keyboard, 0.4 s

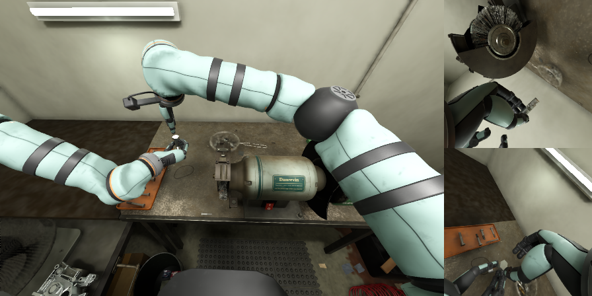R -151 255 368, 0 100 -2, -40 2 91, 28, tips 13 19 105, 18 60 106, 3 60 106. L -149 323 366, -16 16 97, -99 -7 -16, 6, tips 12 -30 105, 18 -49 106, 3 -48 105. Base. Head 2 40. Camera 551, 0 68 73, 100 0 0

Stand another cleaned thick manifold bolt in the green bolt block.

R> f30 w5 k3 e1 j1 x1 L> x6
